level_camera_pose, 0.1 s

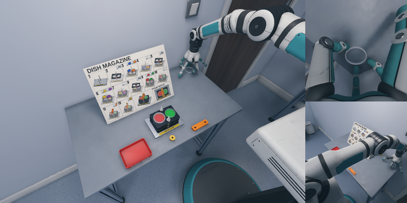R 260 676 834, 0 100 0, -49 0 87, 63, tips 0 -40 142, 112 -36 129, 23 32 141, -23 32 142, -113 -36 129. Base. Camera 687, 0 78 62, 100 0 0
R565669458500600500451500587063t500500500i500500500m500500500r500500500l500500500 B500500500

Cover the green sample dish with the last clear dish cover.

R565670458500600500451500587052t500508491m496495492r504495492
